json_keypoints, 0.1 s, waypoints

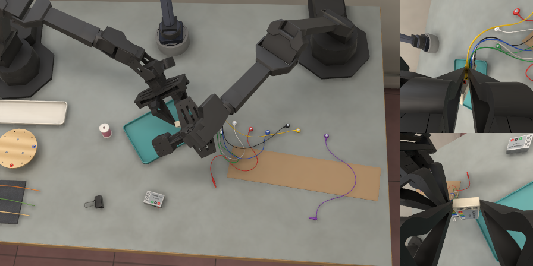R 334 35 139, 49 45 -75, 5 -87 -49, 39. L 337 77 136, -63 -6 -77, 71 36 -61, 4. Camera 1062 192 1541, -44 -7 -90, 2 100 -9
{"right": {"points": [275.2, -19.2, 228.8, 332.3, 60.5, 153.5, 335.0, 8.9, 124.3]}, "left": {"points": [412.9, 84.9, 229.5, 346.0, 81.7, 129.1, 328.8, 72.9, 143.8]}}

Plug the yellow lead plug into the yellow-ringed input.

{"right": {"points": [276.5, -20.3, 228.6, 333.6, 57.7, 152.4, 336.0, 10.0, 125.2]}, "left": {"points": [413.9, 84.8, 229.4, 345.7, 80.0, 130.2, 331.5, 72.8, 142.4]}}
